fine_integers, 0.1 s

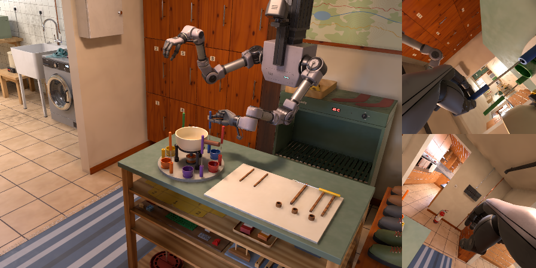R 644 -406 500, 46 -2 -89, 89 9 45, 30, tips 15 25 125, 22 69 125, 5 70 125, -11 40 66, -27 38 59. L 656 -30 220, 74 -68 1, 68 73 6, 7, tips 15 -35 124, 21 -58 125, 5 -57 126, -12 -43 56, -28 -40 51. Base. Camera 1959 1196 931, -65 -65 -41, -72 70 3
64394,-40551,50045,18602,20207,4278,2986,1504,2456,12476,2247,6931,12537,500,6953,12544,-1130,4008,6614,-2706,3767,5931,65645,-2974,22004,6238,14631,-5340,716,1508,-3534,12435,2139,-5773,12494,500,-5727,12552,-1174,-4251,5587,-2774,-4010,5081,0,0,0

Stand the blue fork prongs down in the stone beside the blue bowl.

64392,-40553,50047,18602,20208,4280,2988,1512,2454,12473,2210,6939,12534,500,6958,12541,-1156,4061,6560,-2712,3763,5898,65298,-3352,20851,6292,14628,-5285,0,1698,-5253,11814,2043,-4823,12126,500,-4880,12157,-1159,-4213,5620,-2742,-3976,5104,-8,-5,2
